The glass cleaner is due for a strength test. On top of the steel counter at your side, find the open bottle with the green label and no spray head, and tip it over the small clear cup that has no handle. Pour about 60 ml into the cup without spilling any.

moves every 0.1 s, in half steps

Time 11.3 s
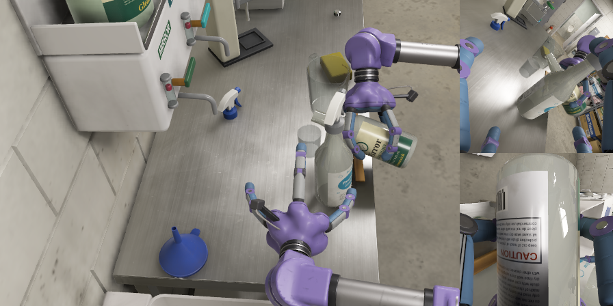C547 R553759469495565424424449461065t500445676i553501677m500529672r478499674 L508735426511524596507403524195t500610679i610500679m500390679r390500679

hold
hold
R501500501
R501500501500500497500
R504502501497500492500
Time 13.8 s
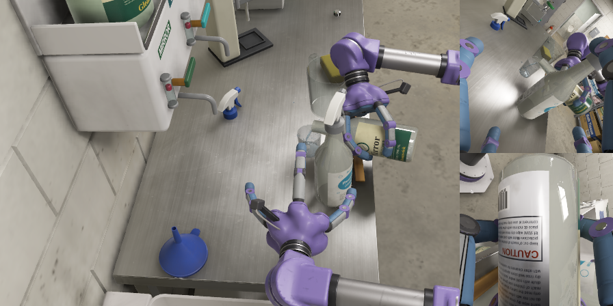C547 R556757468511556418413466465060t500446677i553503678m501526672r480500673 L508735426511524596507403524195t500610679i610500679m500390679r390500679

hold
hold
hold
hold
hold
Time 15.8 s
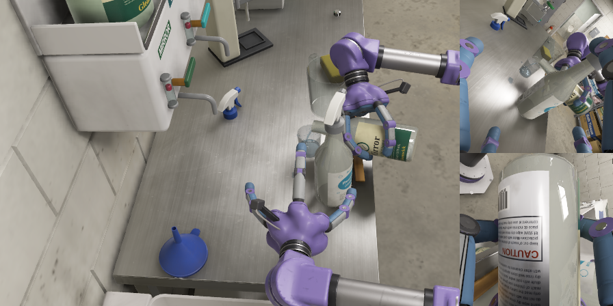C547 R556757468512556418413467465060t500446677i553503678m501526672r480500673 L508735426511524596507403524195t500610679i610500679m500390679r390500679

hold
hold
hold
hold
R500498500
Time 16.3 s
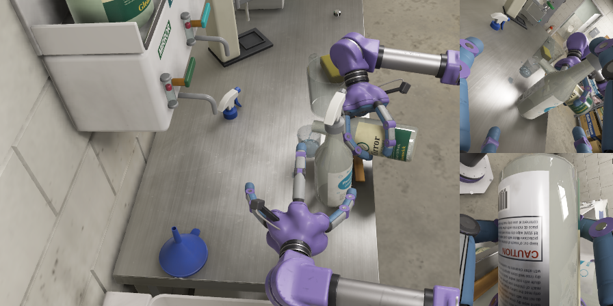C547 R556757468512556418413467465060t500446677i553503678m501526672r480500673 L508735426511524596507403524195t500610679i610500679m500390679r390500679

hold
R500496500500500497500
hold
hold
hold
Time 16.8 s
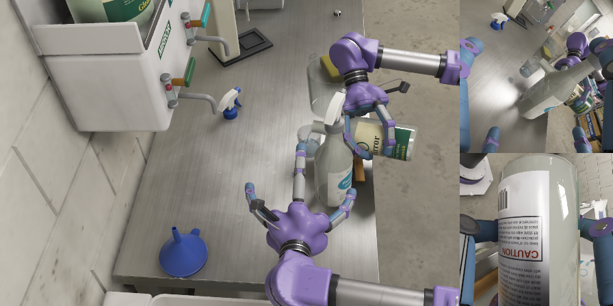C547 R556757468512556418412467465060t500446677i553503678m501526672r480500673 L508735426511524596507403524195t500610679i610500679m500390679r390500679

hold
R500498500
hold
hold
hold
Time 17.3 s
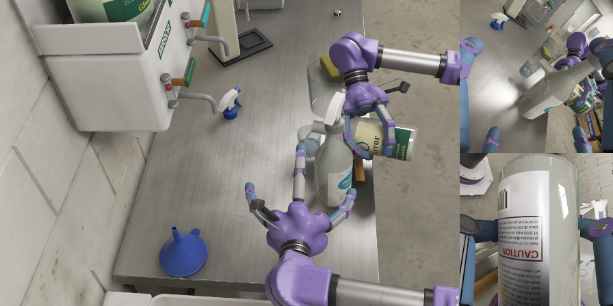C547 R556757468512556418412468465060t500446677i553503678m501526672r480500673 L508735426511524596507403524195t500610679i610500679m500390679r390500679

hold
hold
hold
hold
R500498500
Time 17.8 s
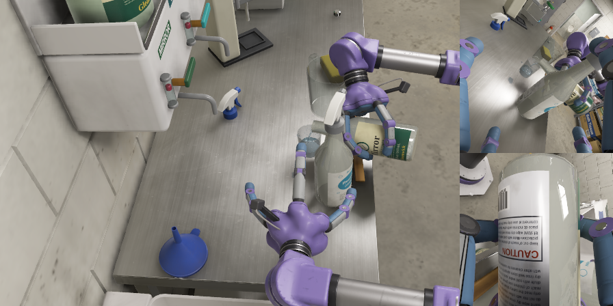C547 R556757468512556418412467465060t500446677i553503678m501526672r480500673 L508735426511524596507403524195t500610679i610500679m500390679r390500679

hold
hold
R501508501504500507500
R500516503507500515500
R499514501510500524500
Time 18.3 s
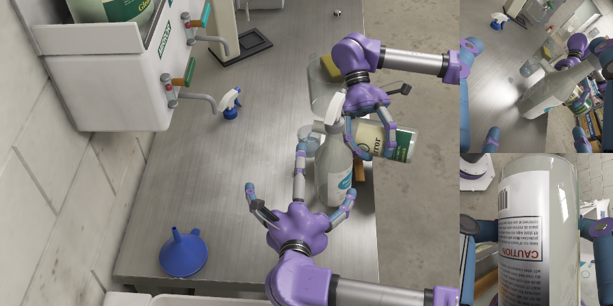C547 R556759468509558419414464464060t500446677i553503678m501526672r480500673 L508735426511524596507403524195t500610679i610500679m500390679r390500679

R494504503512500531500
R487490507515500534500
R475478514515500534500
R455462526512500534500
R440448536509500534500
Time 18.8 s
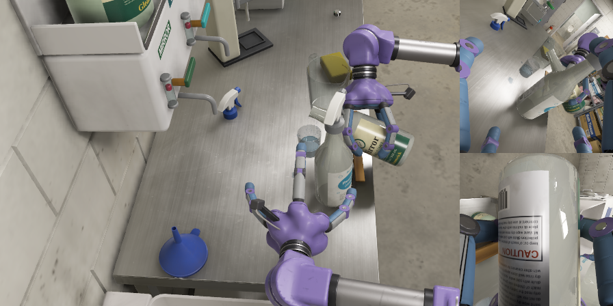C547 R551757471493567426427446458060t500446677i553503678m501526672r480500673 L508735426511524596507403524195t500610679i610500679m500390679r390500679

R430440540509500534500
R424440538509502534500
R418440535507502532500
R414444528507502532500
R408450517507502535500
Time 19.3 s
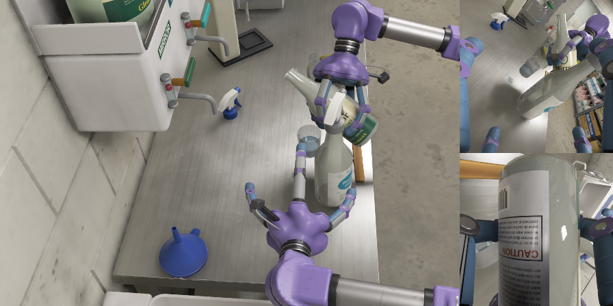C547 R528740481470566432448428453060t500446677i553503678m502526672r481500673 L508735426511525596507403524195t500610679i610500679m500390679r390500679

R405456508509502537500
R404464501509502537500
R401474496509504537500
R400488494510504535500
R399500491512504534500
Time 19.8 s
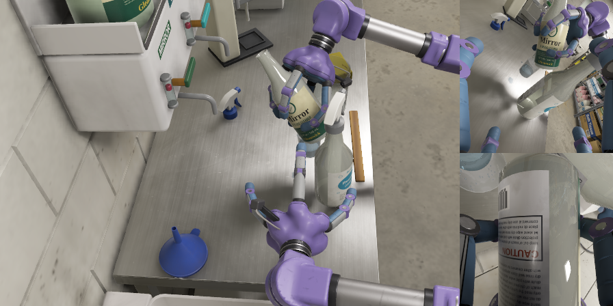C547 R501732482448558437474419447060t500446677i553503678m502526672r481500673 L508735426511525596507403524195t500610679i610500679m500390679r390500679

R399514491513504535500
R401526490515504534500
R404536490517506531500
R408542488520508531500
R415544490522510529500
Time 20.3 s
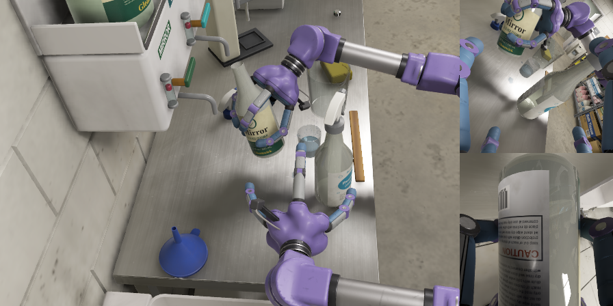C547 R475738480430547446497423436060t500446677i553503678m502526672r481500673 L508735426511525596507403524195t500610679i610500679m500390679r390500679

R421544490520510525500
R436542491517510520500
R452538492516510515500
R469536495511508511500
R479530496509506506500
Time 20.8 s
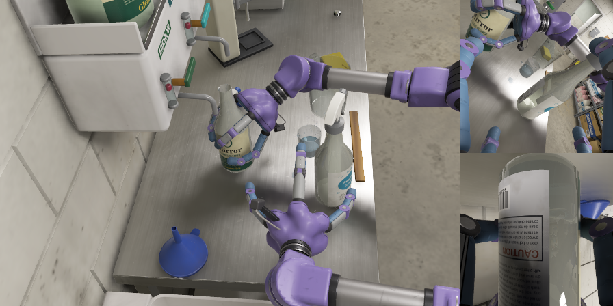C547 R460748479419540457506433426060t500447677i553503678m502526672r481500673 L508735426511525596507403524195t500610679i610500679m500390679r390500679

R487526496
R494520497503502500500
R499512499
hold
hold
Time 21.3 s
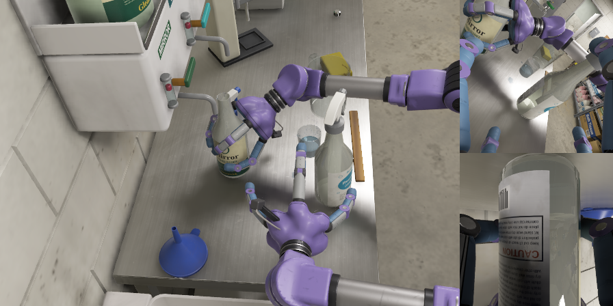C547 R457753479418540460505435424060t500447677i553503678m502526672r481500673 L508735426511524596507403524195t500610679i610500679m500390679r390500679

hold
hold
hold
hold
hold
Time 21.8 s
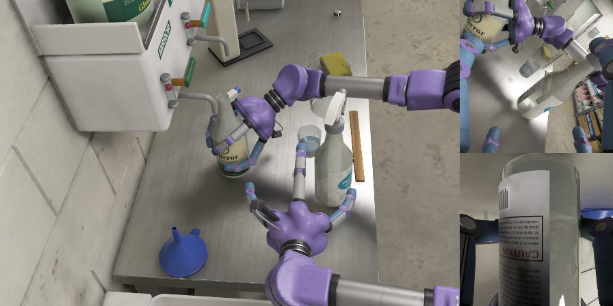C547 R457753479418541460505435424060t500447677i553503678m502526672r481500673 L508735426511524596507403524195t500610679i610500679m500390679r390500679

hold
hold
hold
hold
hold
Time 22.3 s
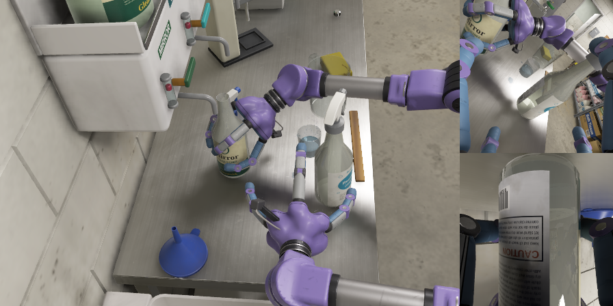C547 R457753479418541460505435424060t500447677i553503678m502526672r481500673 L508735426511524596507403524195t500610679i610500679m500390679r390500679

hold
hold
hold
hold
hold
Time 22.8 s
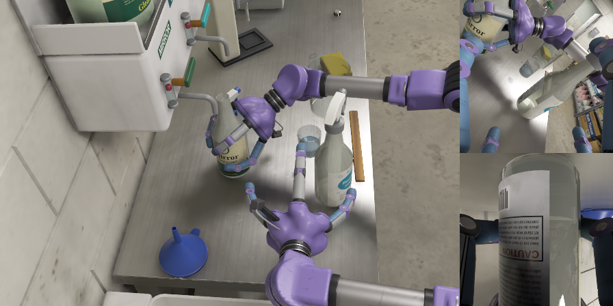C547 R457753479418541460505435424060t500447677i553503678m502526672r481500673 L508735426511524596507403524195t500610679i610500679m500390679r390500679

hold
R500500500500500500500
hold
hold
hold
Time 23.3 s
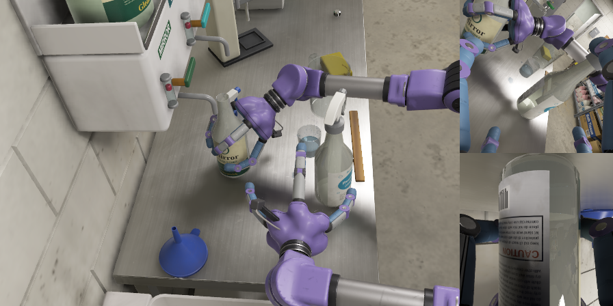C547 R457753479418541460505435424060t500447677i553503678m502526672r481500673 L508735426511524596507403524195t500610679i610500679m500390679r390500679

hold
R500500500500500500500
hold
hold
hold
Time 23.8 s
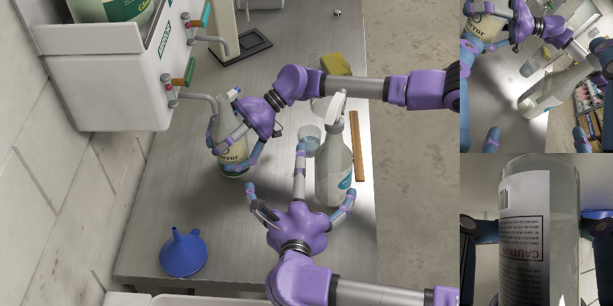C547 R457753479418541460505436424060t500447677i553503678m502526672r481500673 L508735426511524596507403524195t500610679i610500679m500390679r390500679

Rt500510497i481498495m499492497r513500494
Rt500502500i496500500m500499500r502500500
Rt500498500i501500500m500502500r498500500
Rt500497500i503500500m500503500r497500500
Rt500493500i506499500m499512502r488501501
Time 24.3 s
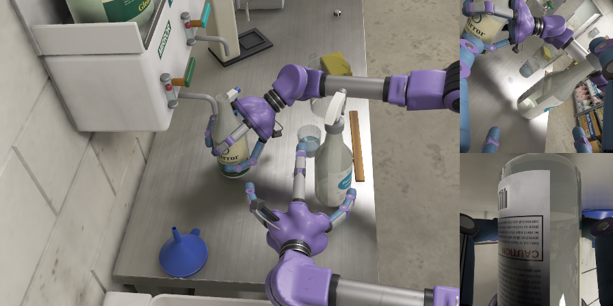C547 R457753478418541460505436424066t500444678i556504679m503529672r478499674 L508735426511524596507403524195t500610679i610500679m500390679r390500679

Rt500478501i520497500m498539505r460501503
Rt500464500i536495499m497555505r440501503
Rt500461499i541496498m498557502r440500502
Rt500481500i522498499m499533500r462500500
Rt500497501i505500500m500513500r483500500
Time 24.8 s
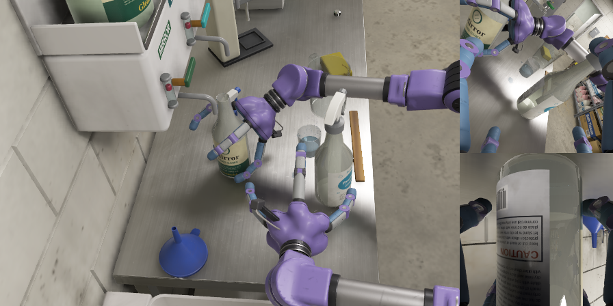C547 R457753479418541460505435424170t500401678i597500678m500591678r413500679 L508735426511524596507403524195t500610679i610500679m500390679r390500679

Rt500506501i495500501
hold
hold
hold
R504496504
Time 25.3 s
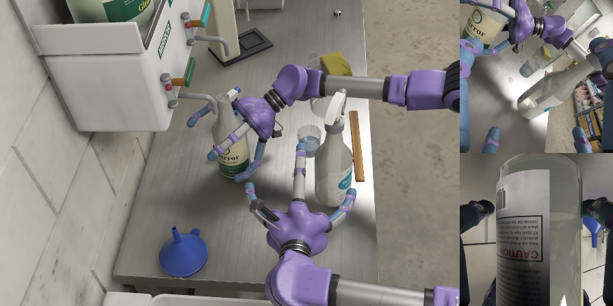C547 R457753479418541460505435424165t500408679i592500679m500592679r408500679 L508735426511524596507403524195t500610679i610500679m500390679r390500679

R517488511497500500500
R534478519496498499500
R554462522497494494500
R565448522498492490500
R574442525498492484500
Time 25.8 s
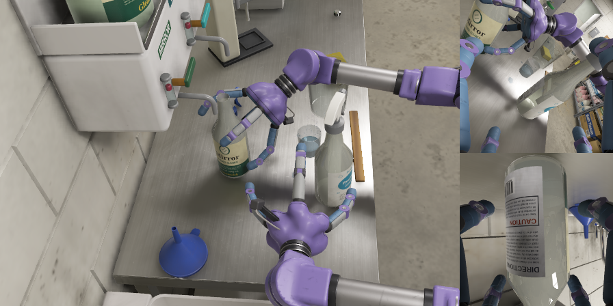C547 R468745483421544457504434425165t500408679i592500679m500592679r408500679 L508735426511524596507403524195t500610679i610500679m500390679r390500679

R577440530497494483500
R578438534496496484500
R577440536496500490500
R575446532497502494500
R571458525499500496500
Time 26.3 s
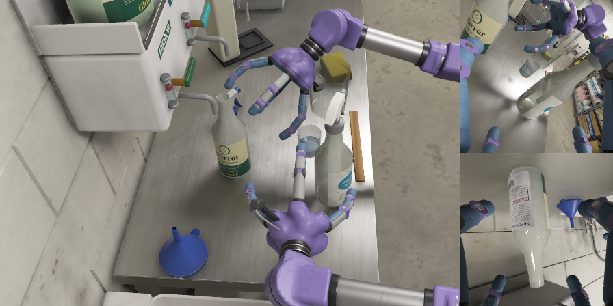C547 R489730491426551456496432427165t500408679i592500679m500592679r408500679 L508735426511524596507403524195t500610679i610500679m500390679r390500679

R561476518501496496500
R544490512503494497500
hold
hold
hold
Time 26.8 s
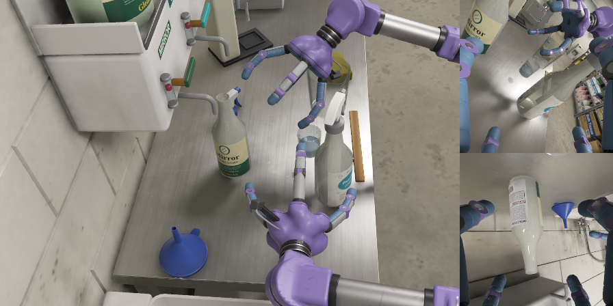C547 R498726494428553455497433425165t500408679i592500679m500592679r408500679 L508735425511524596507403524195t500610679i610500679m500390679r390500679

hold
R501500501
R500500503
R500500503
hold
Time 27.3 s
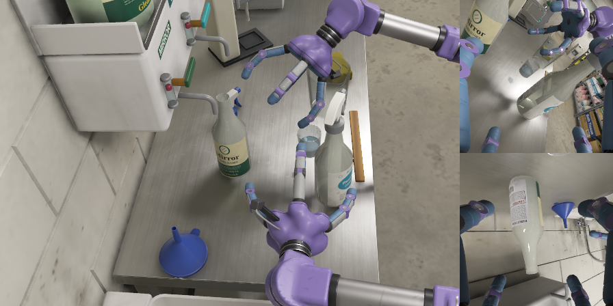C547 R498726494428553455497433426165t500408679i592500679m500592679r408500679 L508735426511524596507403524195t500610679i610500679m500390679r390500679

hold
hold
hold
hold
hold
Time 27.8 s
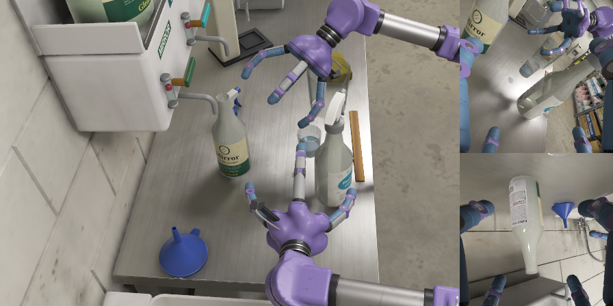C547 R498726494428553455497433426165t500408679i592500679m500592679r408500679 L508735426511524596507403524195t500610679i610500679m500390679r390500679

hold
hold
hold
hold
hold
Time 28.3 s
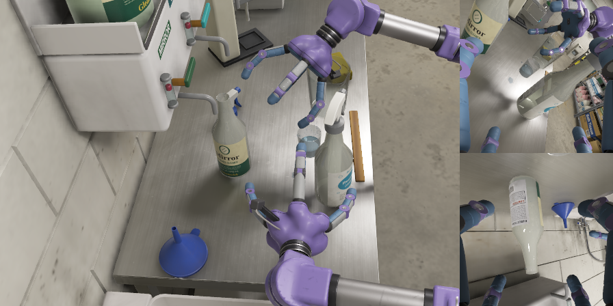C547 R498726494428553455497433426165t500408679i592500679m500592679r408500679 L508735426511524596507403524195t500610679i610500679m500390679r390500679

hold
hold
hold
hold
hold
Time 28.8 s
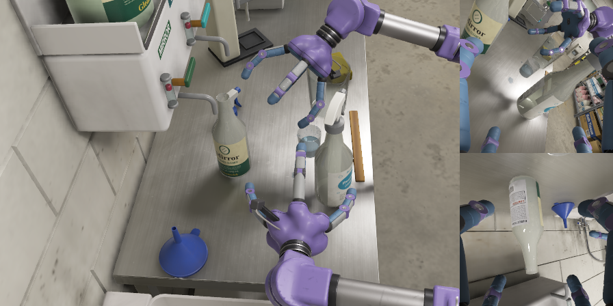C547 R498726494428553455497433426165t500408679i592500679m500592679r408500679 L508735426511524596507403524195t500610679i610500679m500390679r390500679

done
